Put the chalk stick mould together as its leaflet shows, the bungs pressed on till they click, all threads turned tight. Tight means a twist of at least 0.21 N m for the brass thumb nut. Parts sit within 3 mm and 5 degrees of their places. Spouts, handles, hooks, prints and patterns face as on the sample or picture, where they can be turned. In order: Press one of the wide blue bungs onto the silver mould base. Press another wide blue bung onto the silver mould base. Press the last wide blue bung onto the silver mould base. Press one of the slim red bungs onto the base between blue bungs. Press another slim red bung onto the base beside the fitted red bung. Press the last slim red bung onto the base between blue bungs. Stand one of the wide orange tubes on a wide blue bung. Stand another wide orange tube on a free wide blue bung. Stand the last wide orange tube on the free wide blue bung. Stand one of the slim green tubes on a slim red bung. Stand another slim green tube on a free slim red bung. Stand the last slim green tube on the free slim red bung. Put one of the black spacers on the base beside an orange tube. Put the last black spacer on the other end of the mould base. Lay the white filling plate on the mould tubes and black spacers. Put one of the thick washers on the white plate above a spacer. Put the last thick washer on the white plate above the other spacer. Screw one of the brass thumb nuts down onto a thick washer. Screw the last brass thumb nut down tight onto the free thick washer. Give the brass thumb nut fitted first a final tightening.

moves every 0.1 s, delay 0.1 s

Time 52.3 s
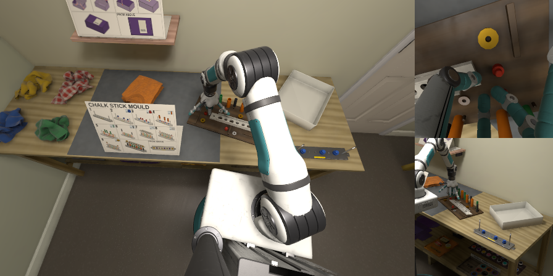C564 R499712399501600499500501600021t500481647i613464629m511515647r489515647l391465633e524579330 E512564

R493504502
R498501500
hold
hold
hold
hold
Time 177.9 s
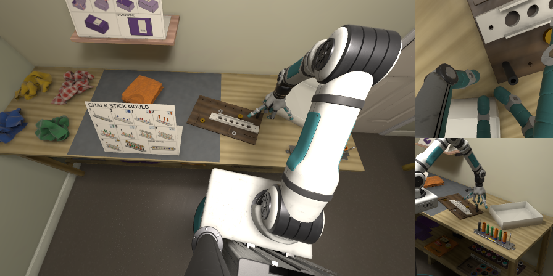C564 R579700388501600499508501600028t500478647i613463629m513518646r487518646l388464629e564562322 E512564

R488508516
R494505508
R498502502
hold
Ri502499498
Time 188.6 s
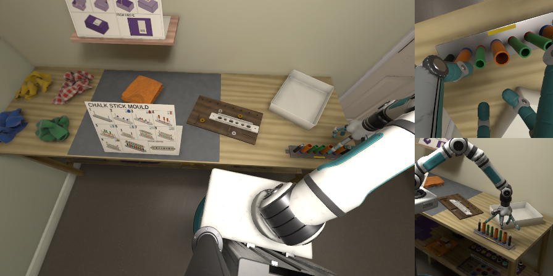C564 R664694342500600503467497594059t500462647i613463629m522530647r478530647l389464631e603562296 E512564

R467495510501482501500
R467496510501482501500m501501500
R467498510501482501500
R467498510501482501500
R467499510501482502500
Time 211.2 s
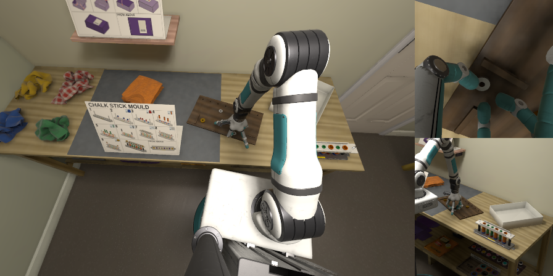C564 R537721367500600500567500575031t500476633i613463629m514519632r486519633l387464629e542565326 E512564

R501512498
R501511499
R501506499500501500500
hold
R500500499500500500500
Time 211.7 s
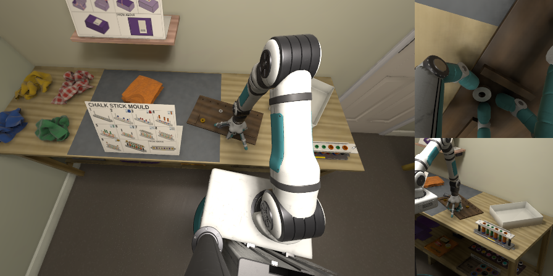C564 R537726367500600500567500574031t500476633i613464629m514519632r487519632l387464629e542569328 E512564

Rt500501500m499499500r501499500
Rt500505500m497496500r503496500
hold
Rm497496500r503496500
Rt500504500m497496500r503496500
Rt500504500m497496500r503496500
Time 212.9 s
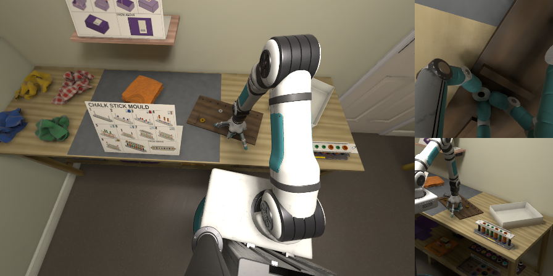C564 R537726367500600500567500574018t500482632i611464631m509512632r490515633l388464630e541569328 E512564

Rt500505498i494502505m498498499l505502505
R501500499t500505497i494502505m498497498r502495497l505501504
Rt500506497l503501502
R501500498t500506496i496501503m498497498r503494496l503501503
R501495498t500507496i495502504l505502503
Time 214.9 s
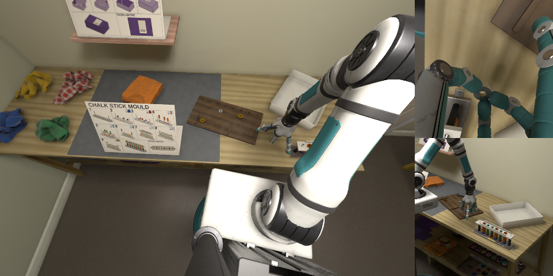C564 R592701348499600500567500574017t500483633i591470644m509512632r490515633l402468642e573548303 E512564

R547491483
R545493484
R539495486
R532498488
R523502492
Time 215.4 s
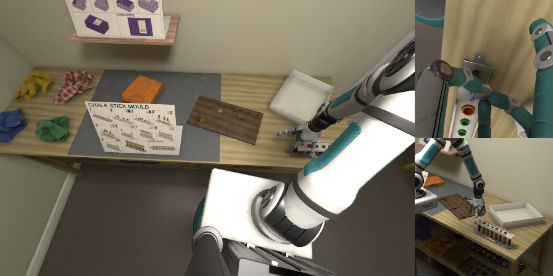C564 R615698340499600500567500574017t500483633i589471645m509512632r490515633l402468642e583548298 E512564

R514505494
R506504497m497498498r502492495
hold
hold
hold
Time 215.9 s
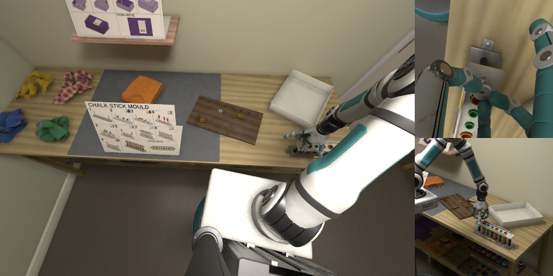C564 R620699338500600500567500574017t500483633i589471645m509512632r490515633l402468642e585550298 E512564

hold
R500499499
R499500499
R498501500
R498501501
R499501500
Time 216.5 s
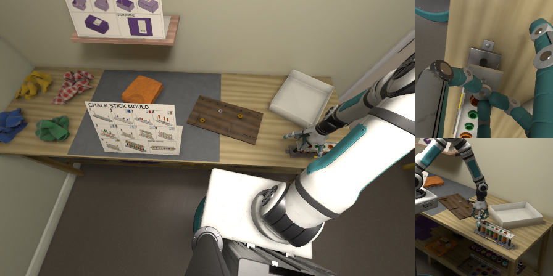C564 R620700339500600500567500574017t500483633i589471645m508513632r490515633l402468642e585550298 E512564

R500502499500499500500t500507494m498498499
R500503499500497500500
R500503499500494500500
R499502499500492500500t500506495m499499499r502493495
R499501499500494500500t500505496r502494496
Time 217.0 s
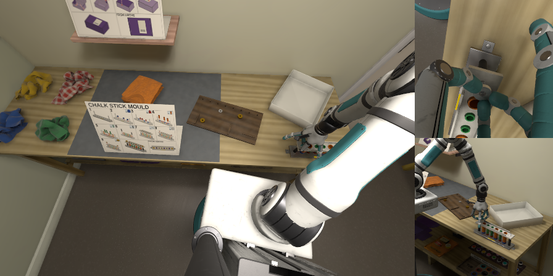C564 R620701339500600500561500579017t500483632i589471645m509513633r489514633l402468642e586551299 E512564

R500500499500497500500m499499499
hold
Rr503495496
hold
hold
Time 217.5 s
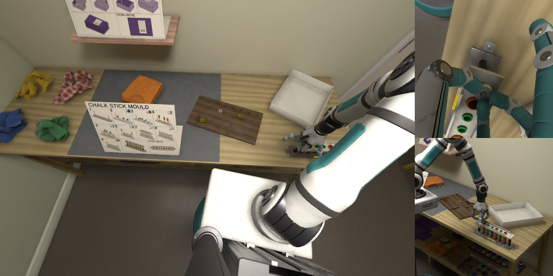C564 R620702339500600500559500581017t500483632i589471645m509513633r489514633l402468642e586551299 E512564

R499499499
hold
hold
R499503499500503500500
R499506499500505500500
R499508499500504500500
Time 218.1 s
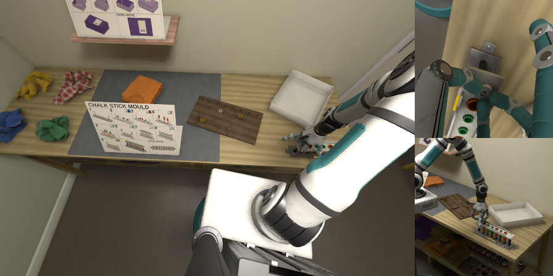C564 R619703339500600500562500579018t500484632i589471645m509513633r489514633l402468642e587552300 E512564

R499508499t500504498m498498498r504495496
R500505499
Rt500504497m497497497r505494495
Rt500504497r505495496
Rm497498498
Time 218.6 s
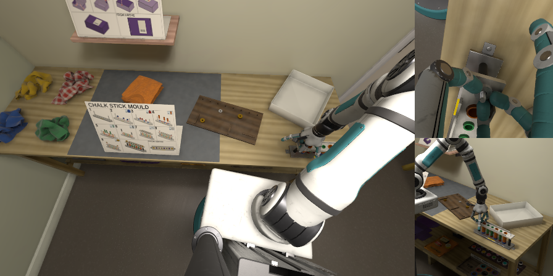C564 R620705338500600500563500578017t500483632i589471645m509513633r489514633l402468642e588553301 E512564

Rt500503498m498498498r504496497
R499500500t500501499m499499499r501499499l499500500
R499501500t500499500m500501500r499500500
Rr499501500
Rt500498500m501502500
Rr499502500l501500501
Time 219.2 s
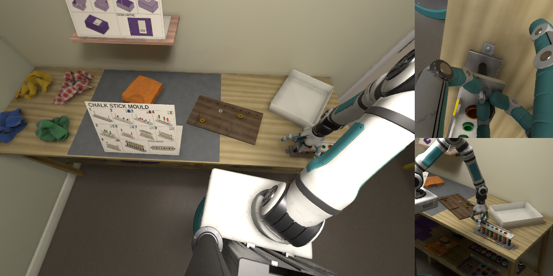C564 R619706339500600500563500578018t500483632i589471645m509513633r489514633l402468641e588554302 E512564

Rt500496500m503503500r498503500
Rt500495500i508498496m504505500r497505500l495498497
R499494499t500496500i513496492r498503500l492497494
R497482500501499500500i515495491l490497492
R490475505501495500500t500498500i513496491r500501500l493498495
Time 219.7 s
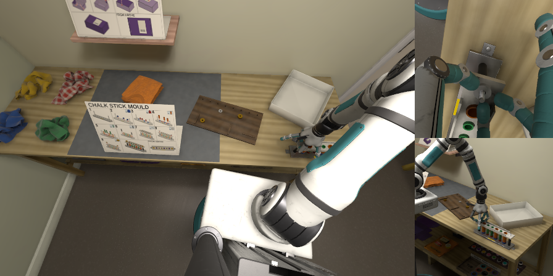C564 R619704339500600500563500578029t500477632i597468641m513518632r486519633l398467639e587553301 E512564

R479476513500489500500t500499500i511496491m501501500
R469482520499484500500i508497493l496499497
R465489523500482500500i506498495l495498495
R464495524500481500500l495498495
R463499523500481500500
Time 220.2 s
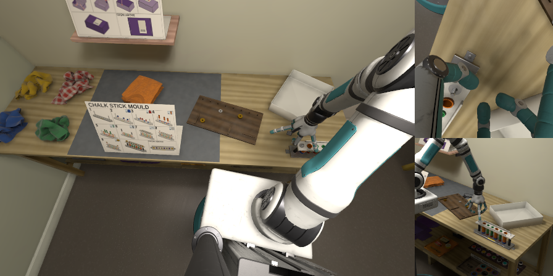C564 R604695349501600500538500592032t500476632i613463629m514520633r486519633l392465634e575547301 E512564

R463501523500481501500l495499496
R464503523501481501500
R464505523501481501500l497499498
R464505523500481500500l496499496
R464506523500481500500l498499498
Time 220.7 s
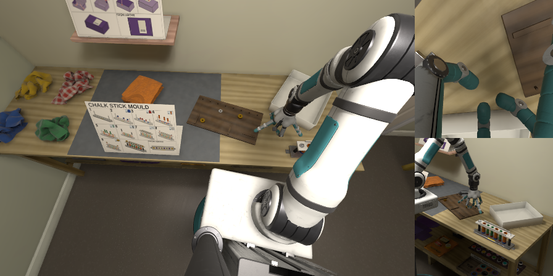C564 R586696361500600500507500600032t500476632i613463629m514520633r486519633l389464631e568549306 E512564

R464507524501481501500
R464508523501482501500
R464508523500482500500
R464509523500481500500
R465510524501481501500
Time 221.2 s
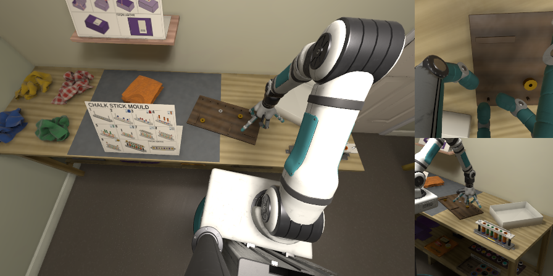C564 R564701375501600499469501595032t500476632i613463629m514520633r486519633l387463629e557555317 E512564

R465510523501481501500
R465510523500481500500
R464511523500481500500
R464511523501482501500
R465511523501482501500
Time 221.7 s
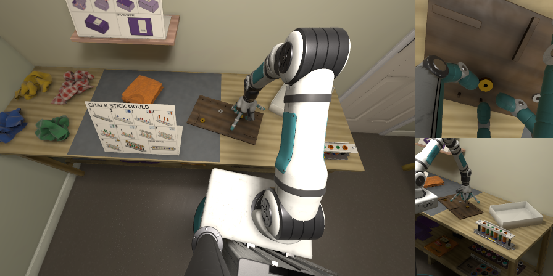C564 R547707387501600500441501580032t500476632i613463629m514520633r486519633l387463629e549562324 E512564

R465512523500481501500
R465513523500481500500
R465513523501482500500
R467513521501483501500
R472512518500485501500
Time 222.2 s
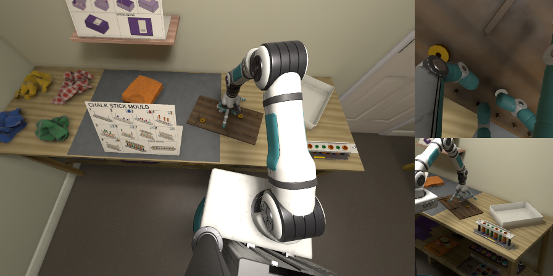C564 R526715401500600500415500553032t500476632i613463629m514520633r486519633l387463629e537577333 E512564

R478510514500488500500
R484508510501492500500
R491506505501495501500
hold
R500500500
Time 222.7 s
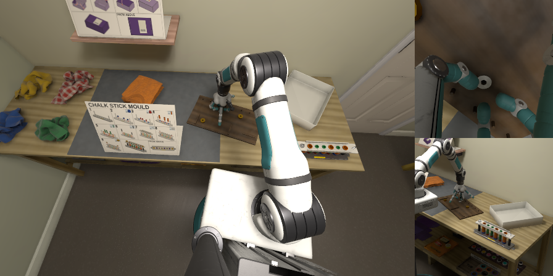C564 R519719406500600500409500541032t500476632i613463629m514520633r486519633l387463629e533584335 E512564

hold
R501499499
hold
hold
R502498498
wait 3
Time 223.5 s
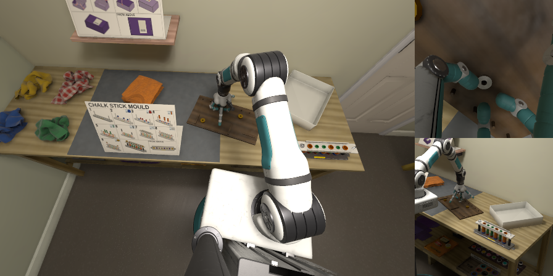C564 R519719406500600500409500541032t500476632i613463629m514520633r486519633l387463629e534584335 E512564

R500507499
R500514499
R501516499
R501512499
R501506499
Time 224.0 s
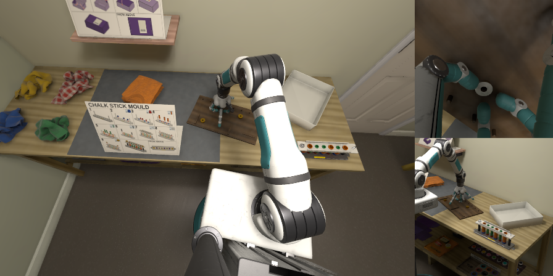C564 R519724406500600500409500541032t500476632i613463629m514520633r486519633l387463629e533587337 E512564

hold
Rt500501500m499499500r501499500
Rt500505500m497496500r503496500
hold
Rm497496500r503496500
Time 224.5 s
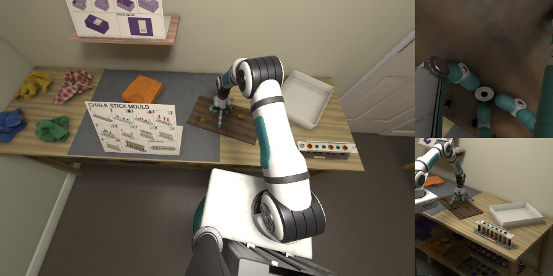C564 R519726406500600500409500541025t500480632i613463629m512517632r488517632l387463629e533589337 E512564

Rt500504500m497496500r503496500
Rt500504500m497496500r503496500
Rt500504500m497496500r503496500
Rt500500499m500499499r500499499
Rt500502497i499501501m498498497r502498497l502501501
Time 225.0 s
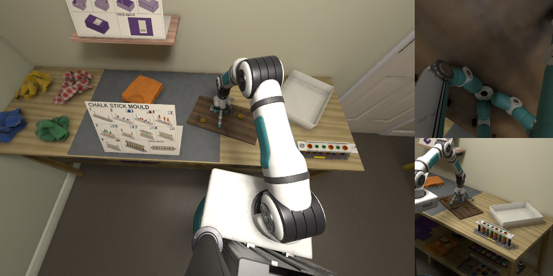C564 R519726406500600500409500541018t500483633i613463629m510514633r490514633l387463629e533589337 E512564

Ri497501503l504501503
Rt500504498i496502504m498497498r502497498l504501504
Rt500503499i495501504l505502504
Ri496501503l506502504
Rl506502504
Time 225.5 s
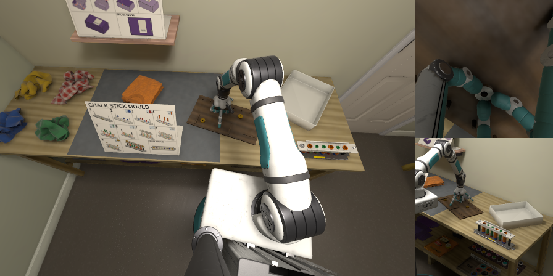C564 R519726406500600500409500541018t500483632i609465633m510514632r490514632l393465634e533589337 E512564

Ri496501503l505501504
R501499499i494502504l502501502
R501493499m498498499l502501502
R503486498
R514481493501501500500t500503498i496501503l502500501
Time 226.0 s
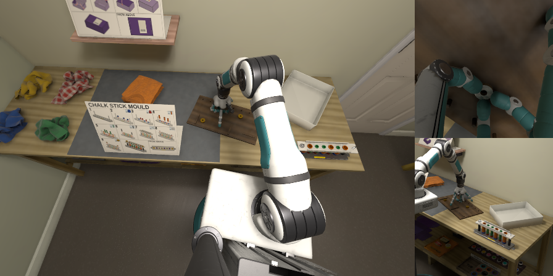C564 R519723405500600500409500541017t500483632i603467637m510513632r490513632l398467638e534587336 E512564

R527479488500503500500t500504498i496501503m498497498r503497498l503501502
R539480483500504500500i496502503m497497498l505501503
R546481480500505500500t500505497i494502504m497496497r503496497l505502503
R550483478500505500500t500506496i494502504m496496497r504496497l506502503
R550484478500505500500i494502504l506502503
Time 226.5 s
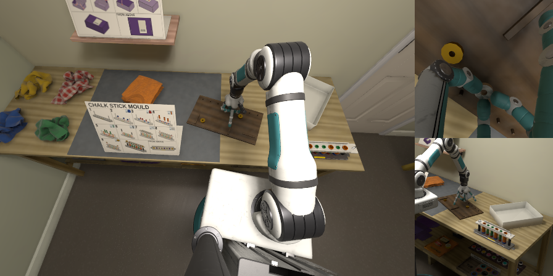C564 R539714397500600500412499548017t500483632i596469642m510513633r490513632l404469641e544573331 E512564

R550485478500505499500i495502503l505502503
R550485478500505499500
R551486477499506500500m496495496r504495496l503501502
R551487477499506500500
R551488478500505499500
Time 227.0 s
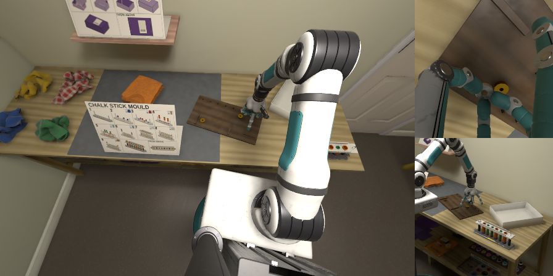C564 R566706386499600500417500556017t500484632i592470644m510514633r490513633l410471645e558563324 E512564

R550488478500505499500
R551488477500506500500
R551489477500506500500
R551489477500505500500
R551490478499505499500
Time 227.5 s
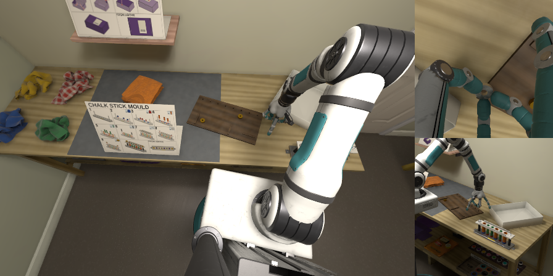C564 R590701375500600501423499564017t500484632i592471644m510514633r490513633l410471645e569558317 E512564

R551490478499506499500
R551490478500506500500
R551491477500505500500
R551491477500505499500
R550492478500506499500
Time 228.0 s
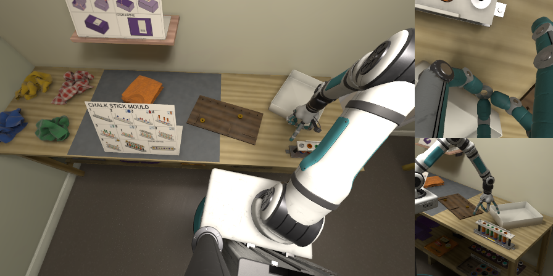C564 R617697364499600500429499571017t500484632i592471644m510514633r490513633l410471645e581556309 E512564

R551492478500506499500
R551493477499505500500
R551494477499505500500
R550495477500506499500
R551495478500506499500
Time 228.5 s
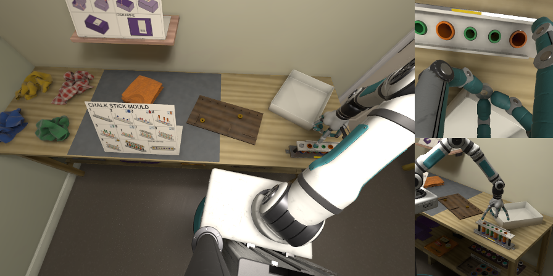C564 R647693351500600500438500579017t500484632i592471644m510514633r490513633l410471645e595558300 E512564

R551496478500505500500
R551498478500505500500
R549501477500506499500
R547503478500506499500
R541507481500505499500
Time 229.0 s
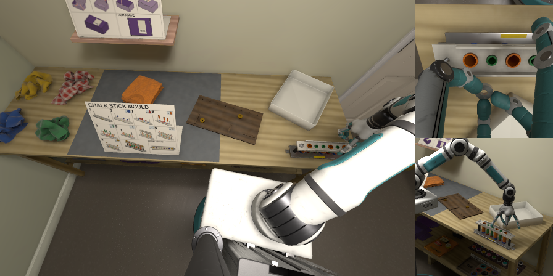C564 R674693339499600500447500585017t500484632i592471644m510514633r490513633l410471645e608566295 E512564

R533511485500503499500
R520513490500502499500
R510512495
R503507498
hold
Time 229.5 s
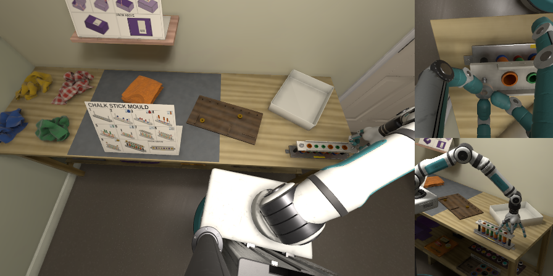C564 R685699335500600500450500586017t500484632i592471644m510514633r490513633l410471645e615574294 E512564

hold
hold
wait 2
R497499500
hold
hold
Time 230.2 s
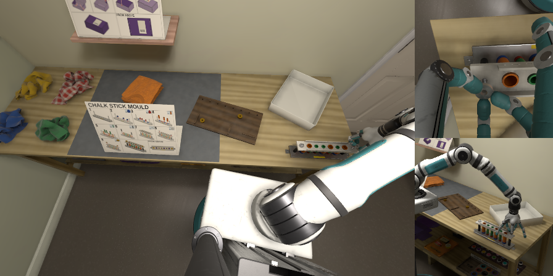C564 R684699335500600500450500586017t500484632i592471644m510514633r490513633l410471645e615574294 E512564

hold
R499500500
R499502500
R499503500500498500500
R499502499500495500500
R499501499500493500500
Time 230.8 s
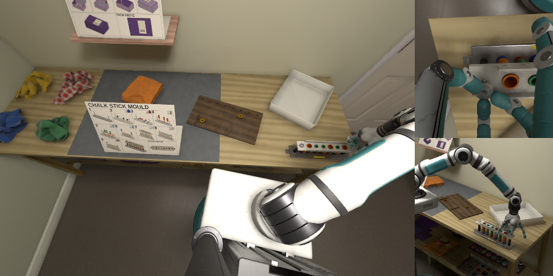C564 R684701335500600500447500585017t500484632i592471644m510514633r490513633l410471645e615575295 E512564

R499501499500493500500
hold
R499499499500498500500
hold
hold
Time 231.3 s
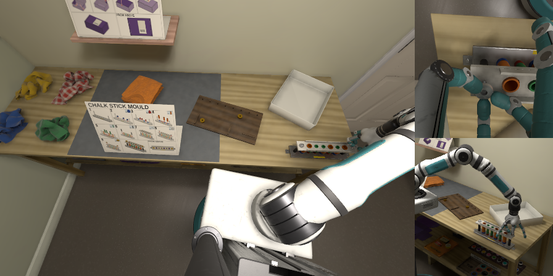C564 R685701335500600500441500581017t500484632i592471644m510514633r490513633l410471645e615575295 E512564

R498503499500503500500
R498506500500506500500
R499508500
R499507499
R499504499
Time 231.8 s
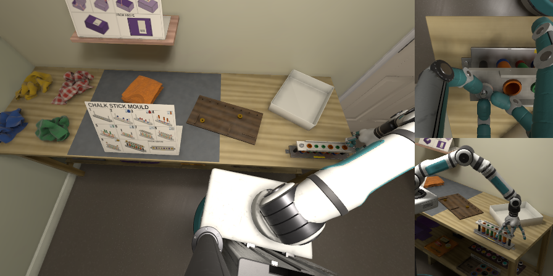C564 R684705335499600500445500584017t500484632i592471644m510514633r490513633l410471645e616578295 E512564

Ri498500500m495495496l501500500
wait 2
R499499499t500503498m497498498r502497498
R499500499t500500499i501500500m501500500r501500500l499500500
Rt500499500r500501500
Ri501500500m501501500r499501500
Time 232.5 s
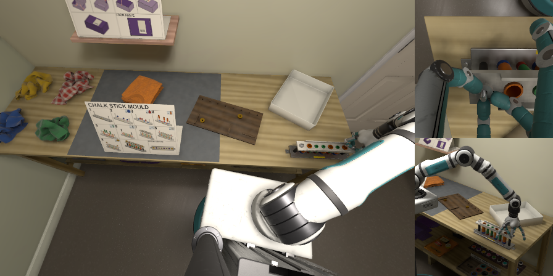C564 R684705335500600500445500584017t500483632i590471644m510514633r490513633l411471645e616578295 E512564

Rt500498500m501502500r499502500
Rt500496500i508497496m502503500r497503500l492497495
Rt500495500i515495491m503504500r497505500l487496492
R499493500t500496500i515495490r497504500l484495490
R499485500i514496490l487496491
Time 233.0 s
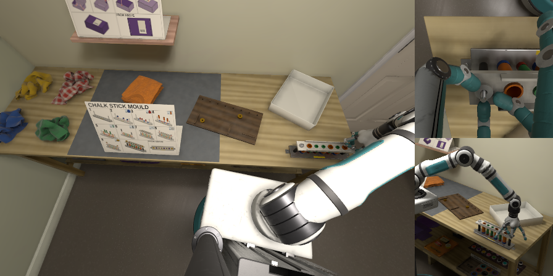C564 R684705335500600500445500584026t500479632i600467639m512517633r488517633l402468640e616578295 E512564

R499477499i509497492l490497492
R499475499i506498494l492497494
R499480499i504499497
hold
R499497499
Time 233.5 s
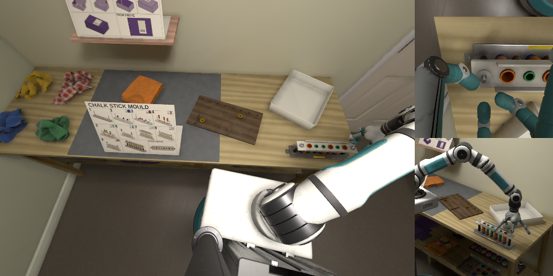C564 R685696335500600500445500584029t500477632i612464629m513518633r486519633l388464630e614572294 E512564

hold
hold
Rt500496504i498500502m502503503r498503503l501501502
Rt500481513i492502507m511516512r489515512l508503507
Rt500459517i482506513m526536517r474535517l518506513
Rt500446511i476508515m533546511r467545511l524508515
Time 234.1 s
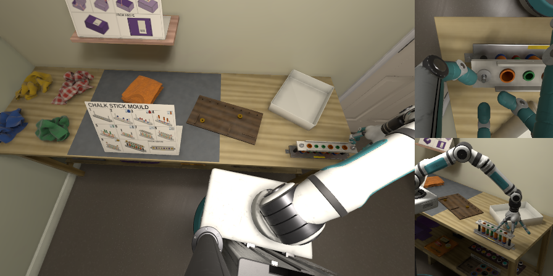C564 R684695335500600500445500584063t500460645i606465635m523532644r477532644l396466637e614572294 E512564

Rt500453503i479507512m530541503r470541503l519506510
Rt500469497i488504506m518525497r482525497
Rm508511497
hold
Rt500500499i499500500
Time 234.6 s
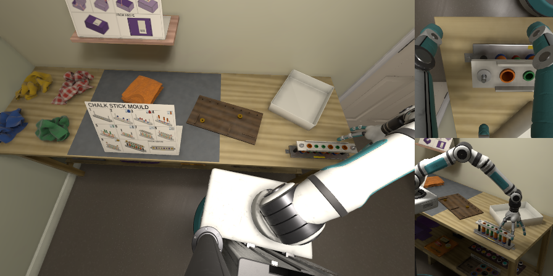C564 R684695335500600500445500584158t500411647i586472646m552572647r448572647l415473647e614572294 E512564

R492497501t500507500i496501500m498497499r502498499l503501500
R482493504t500510500i493502500m496494500r504495500l507502500
R469491508500501499500t500512500i490503500m494492500r506492500l509503500
R458493511t500509500i490503500m494492500r506491500l510503500
R451496512500501500500t500507500i490504500m494492500r506491500l510503500
